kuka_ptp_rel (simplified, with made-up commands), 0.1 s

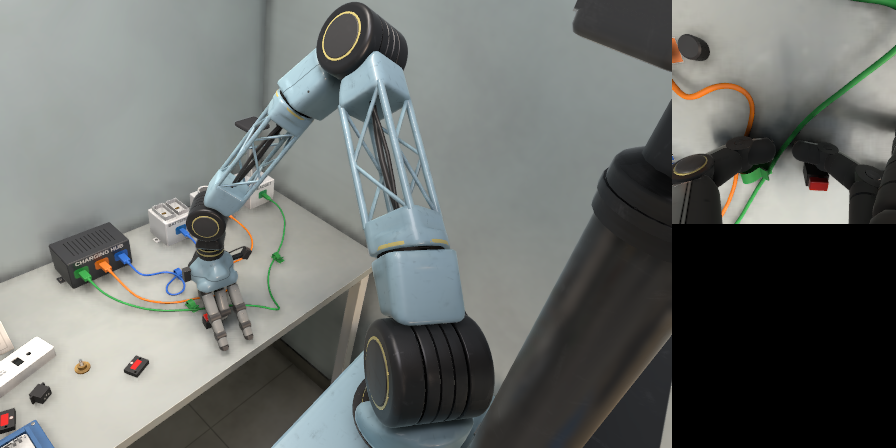R joints 41 52 36 118 -61 32 -123, 612 -110 5, 0 0 -100, -96 28 0, 17, tips 0 -22 158, 30 125 157, 0 19 160, -30 125 157. Torso joints 538. Base. Camera -37 425 879, 43 -69 -58, -79 -60 12

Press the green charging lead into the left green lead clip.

GRIP(17.4)
